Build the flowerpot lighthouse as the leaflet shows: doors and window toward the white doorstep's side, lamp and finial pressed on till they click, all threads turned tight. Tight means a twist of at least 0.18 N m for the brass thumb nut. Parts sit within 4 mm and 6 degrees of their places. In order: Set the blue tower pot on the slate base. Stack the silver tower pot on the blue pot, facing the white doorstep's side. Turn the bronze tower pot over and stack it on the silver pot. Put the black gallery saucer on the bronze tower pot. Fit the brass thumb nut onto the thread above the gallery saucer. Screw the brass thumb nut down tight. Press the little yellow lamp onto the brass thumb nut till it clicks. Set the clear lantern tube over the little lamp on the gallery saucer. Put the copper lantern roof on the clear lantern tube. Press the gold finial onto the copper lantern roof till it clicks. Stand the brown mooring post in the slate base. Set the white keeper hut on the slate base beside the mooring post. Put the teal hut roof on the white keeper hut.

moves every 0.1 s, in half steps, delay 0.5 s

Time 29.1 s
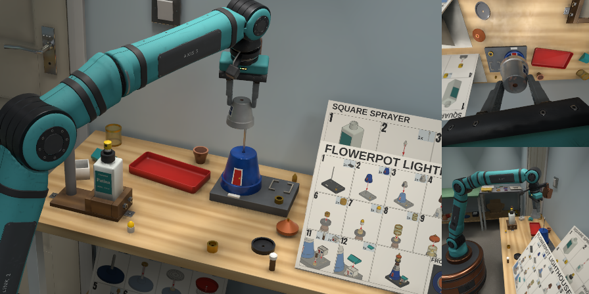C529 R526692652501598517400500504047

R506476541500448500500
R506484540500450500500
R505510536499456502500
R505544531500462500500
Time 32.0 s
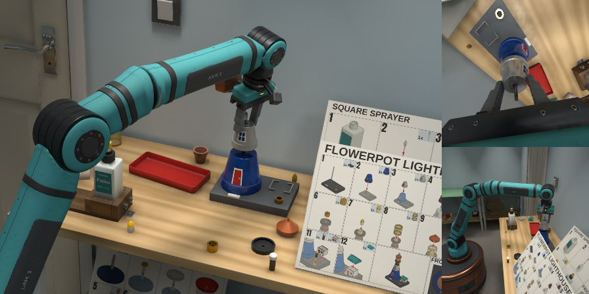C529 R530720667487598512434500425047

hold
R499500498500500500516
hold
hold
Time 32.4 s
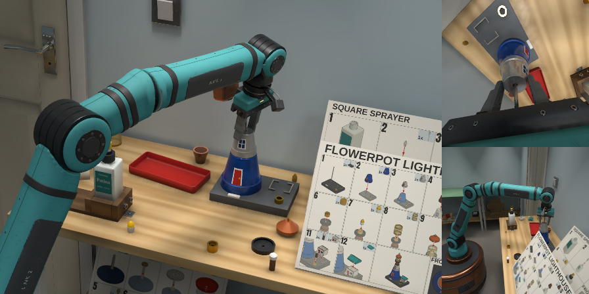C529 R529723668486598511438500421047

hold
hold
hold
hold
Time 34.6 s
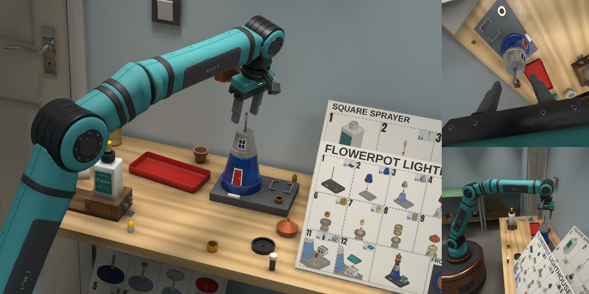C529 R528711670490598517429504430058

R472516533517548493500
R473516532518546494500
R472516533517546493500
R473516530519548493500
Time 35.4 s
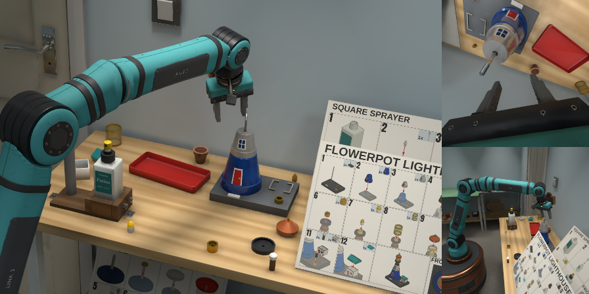C529 R520717680510594534404518477058

R472518528517546492500
R472516529517548493500
R474516529517548494500
R473514529517548493500
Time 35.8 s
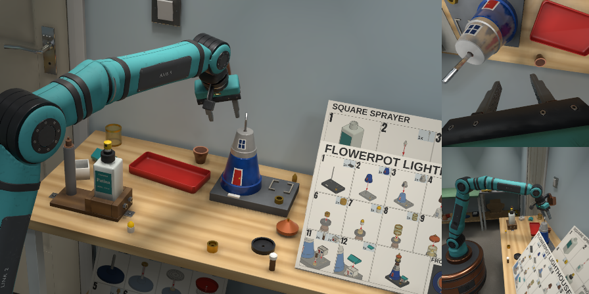C529 R516720685522590538403522505058

R474516527517548493500
R473516526516546492500
R474516526517546493500
R473518525517548493500
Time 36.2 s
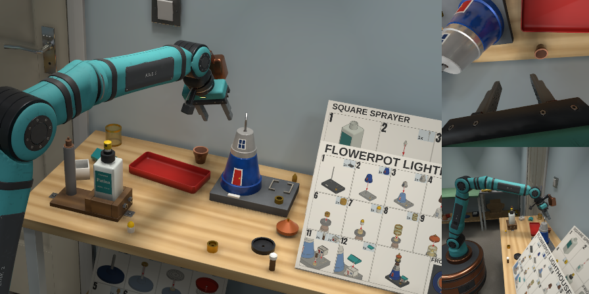C529 R512724691537585538409524535058

R472518526516548495500
R474518525516548494500
R472516526517548494500
R474516525516548493500
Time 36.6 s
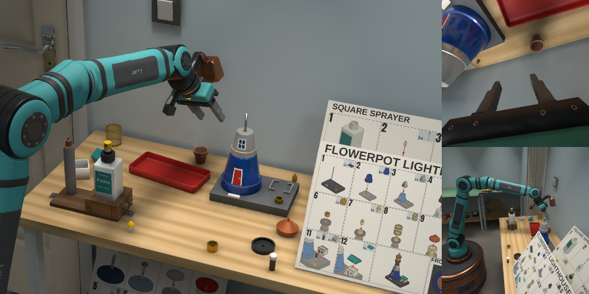C529 R508727695549580534423523559058

R472516524518548493500
R473518523516548494500
R472518521515548492500
R473518521514548493500
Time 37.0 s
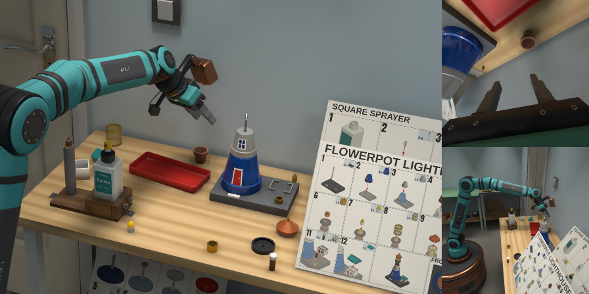C529 R504730700560576526442518579058

R473520520514548492500
R476522518515548492500
R478524516512548491500
R482524513511548492500
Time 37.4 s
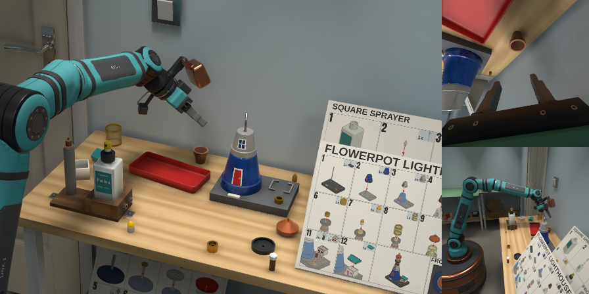C529 R500733703567572518462513592058

R483528509509550491500
R488532504506550490500
R498544496504546490500
R511554491501540490500
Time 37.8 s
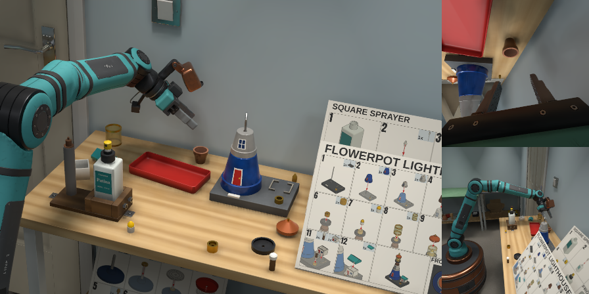C529 R495737707573568503491505599058

R522558486501528492500
R527554485
R522534490499508498500
R512518492
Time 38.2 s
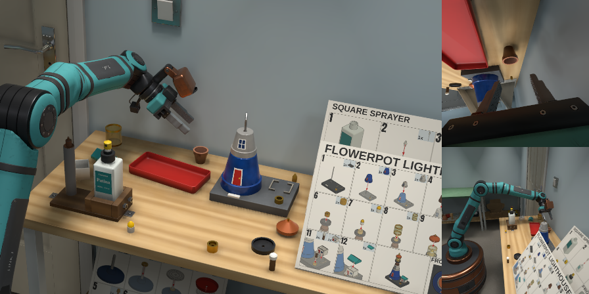C529 R493742708575564486518501598058

hold
hold
hold
hold
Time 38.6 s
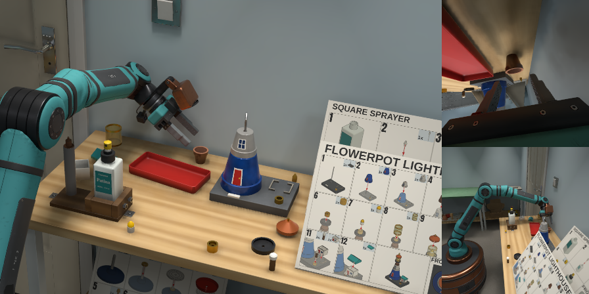C529 R496750707575562477529500596058

hold
R503496497
hold
hold
R503498497
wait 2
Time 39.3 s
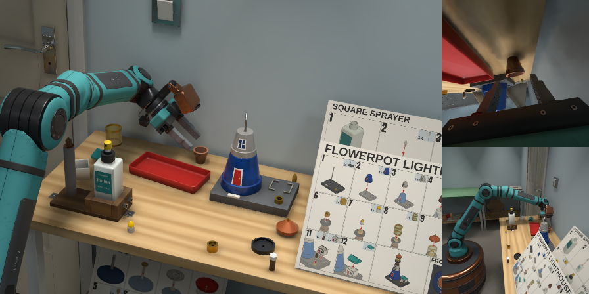C529 R497752707575562476530500595058

hold
R509508495
R517520495
R525532494
R527534493
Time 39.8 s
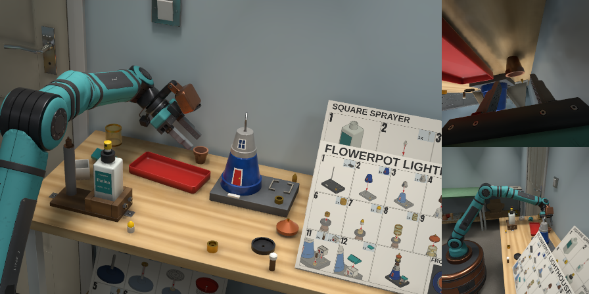C529 R498752706575562476530500595058

R523530493
R517520493
R509512495
hold
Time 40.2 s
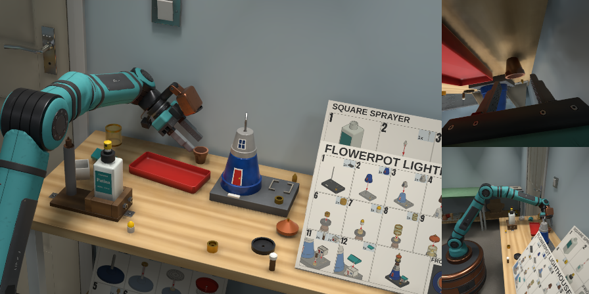C529 R500755706575562476531500595058

hold
R501498497500500500460
R501498497500500500460
R501496497500500500460
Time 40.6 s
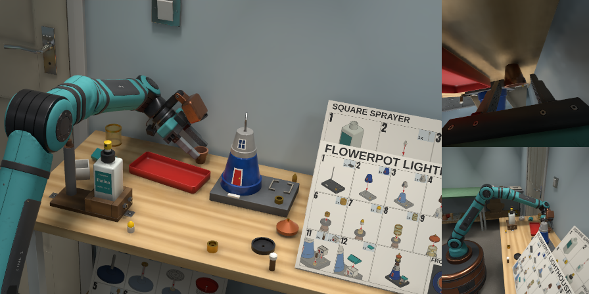C529 R503759705575562476530500595058

R499498498500500500490
R499498498502500499490
R499498498502500499490
hold
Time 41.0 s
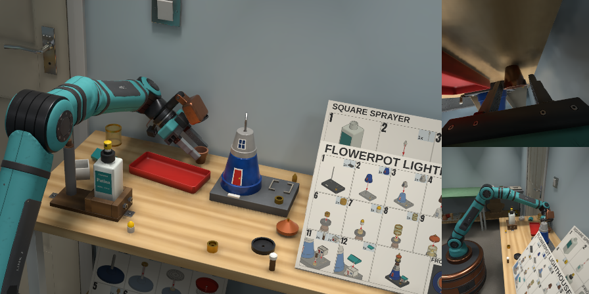C529 R503760705575562476530500595044

hold
hold
hold
R501474497501500504500
R501454497503500510500
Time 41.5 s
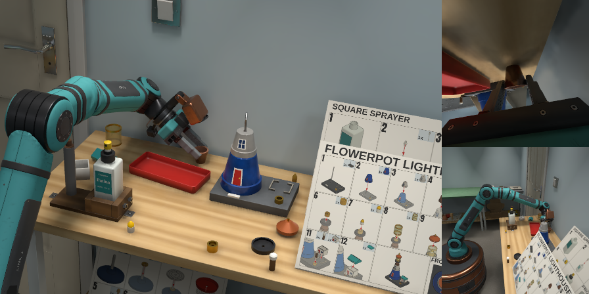C529 R503760705575561476530500595042

R503446495507500521500
R503456495510500532500
R504472494513500540500
R503480497515500546500
R503484497515500548500
R503486497515500548500
R503488497517500547500
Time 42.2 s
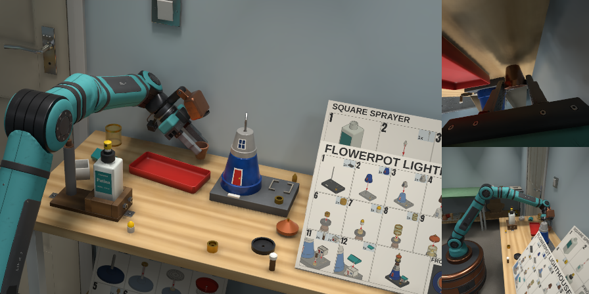C529 R503754705571567477530500595042

R505490496517500547500
R505494496517500547500
R504498494515500548500
R503506497515498548500
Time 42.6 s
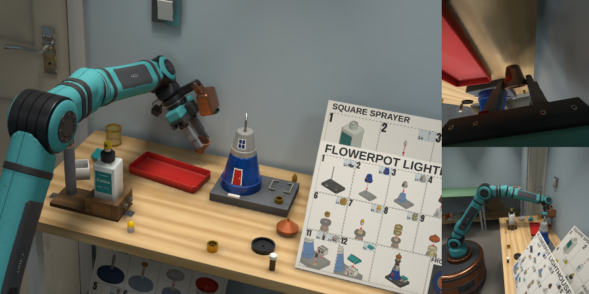C529 R504752705553583483531501595042

R501510497515500548500
R499514498515500548500
R499514498515500548500
R499514496515500548500
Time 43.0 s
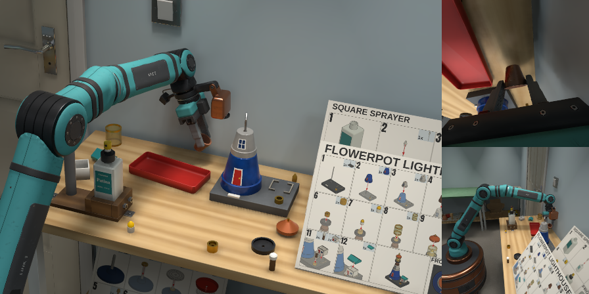C529 R504751705533594490531500595042

R497514497515500548500
R497514497515500548500
R497516499515500548500
R499526498513500542500
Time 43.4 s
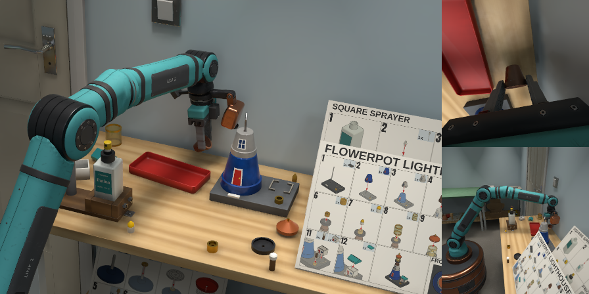C529 R505753704504600498530500595042

R497538499512500532500
R499542498507500521500
R497532499503500510513
R497518499501500504500
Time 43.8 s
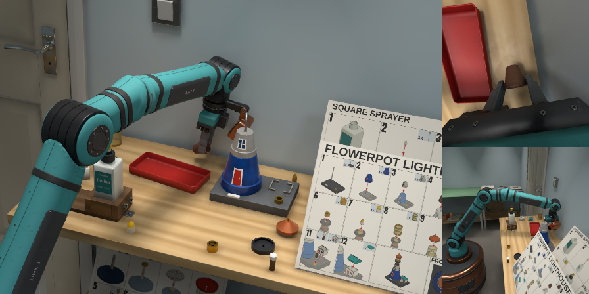C529 R504755704482598505530500595042

hold
R499502498
R499500498499500498500
R499498498498500492500
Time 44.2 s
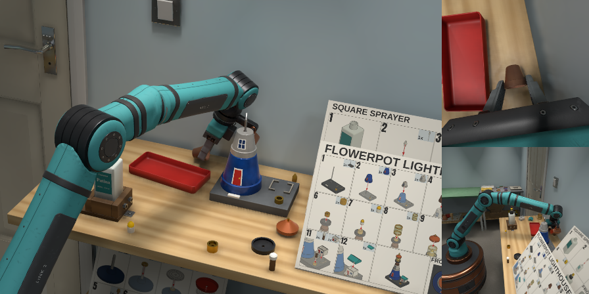C529 R504762704462592512530500595042

R499498498495500483500
R497496499491500471500
R498496501488500462500
R498494501486500454500
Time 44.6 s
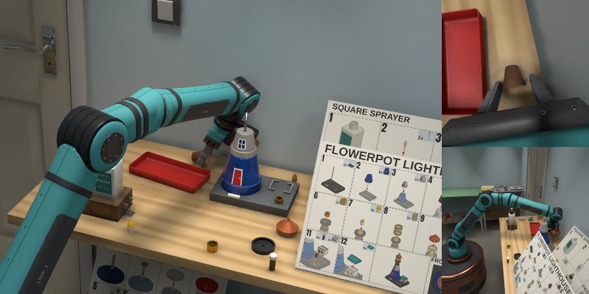C529 R504763704461591512530500595055

R500494500485500452500
R497496499487500452500
R499496498487500452500
R499494498487500452500
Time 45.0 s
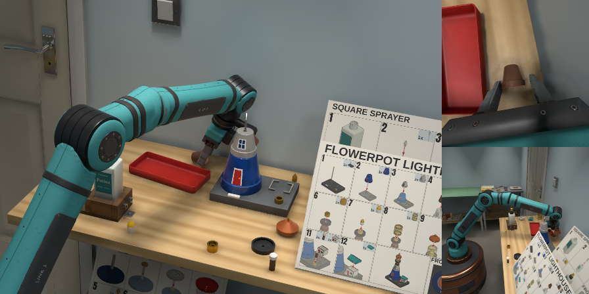C529 R504764704470595509530500595055

R499494498485500452500
R500496500485500452500
R500496500484500450500
R499496498484500450500
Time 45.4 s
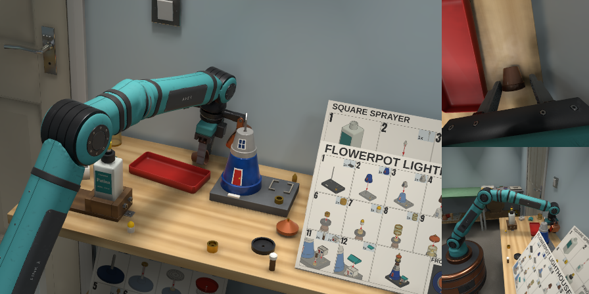C529 R504764704495600501530500595055

R499496498485500452500
R499496498487500452500
R497498499485500452500
R499498498485498452500
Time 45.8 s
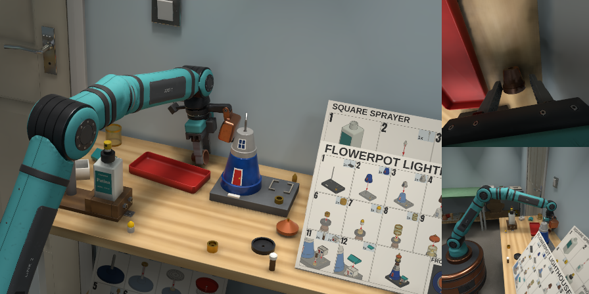C529 R504763704521598493531500595055

R497498499485498452500
R500498500485500452500
R498498501487500454500
R500498500490500461500
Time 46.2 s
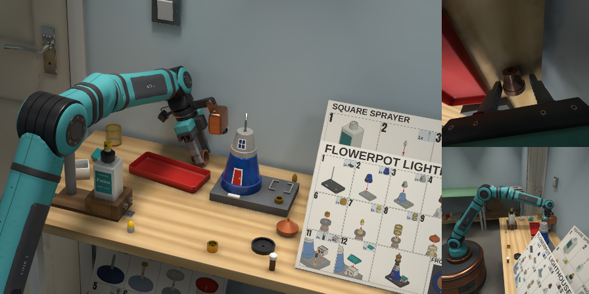C529 R504763704545588485531500595055

R499496498493500471500
R499496498494500481500
hold
hold
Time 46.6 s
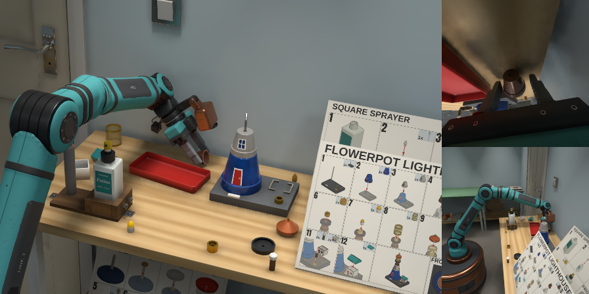C529 R504763704566572479530500595055

hold
hold
R499498496500502500500
R498498494500506500500
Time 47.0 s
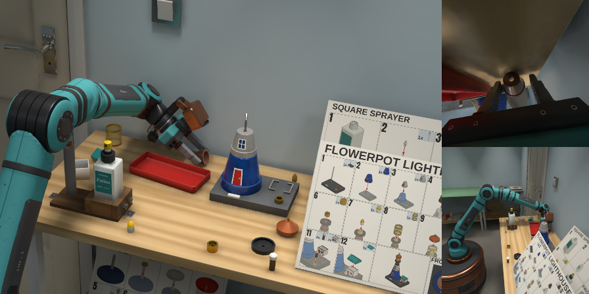C529 R504763704577560476530500595055

R498498492500508500500
R500498494501508502500
R500496494
hold
